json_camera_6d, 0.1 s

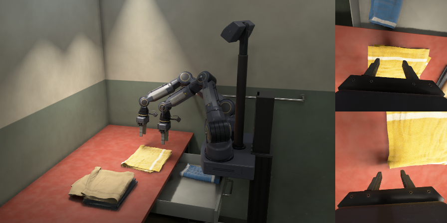R -168 150 2218, -5 98 20, -28 18 -94, 53. L -18 186 2071, -1 97 22, -28 21 -94, 65. Base. Camera 1768, -2 -95 -32
{"right": {"position": [-0.168, 0.150, 2.218], "rotation": [0.958, 0.108, -0.265, -0.281, 0.182, -0.942], "gripper": 0.053}, "left": {"position": [-0.018, 0.186, 2.071], "rotation": [0.960, 0.074, -0.271, -0.281, 0.210, -0.937], "gripper": 0.065}, "base": [0.000, 0.000, 0.000]}

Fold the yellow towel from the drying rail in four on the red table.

{"right": {"position": [-0.167, 0.151, 2.214], "rotation": [0.959, 0.113, -0.260, -0.275, 0.156, -0.949], "gripper": 0.056}, "left": {"position": [-0.001, 0.177, 2.110], "rotation": [0.960, 0.071, -0.272, -0.281, 0.175, -0.944], "gripper": 0.067}, "base": [0.000, 0.000, 0.000]}
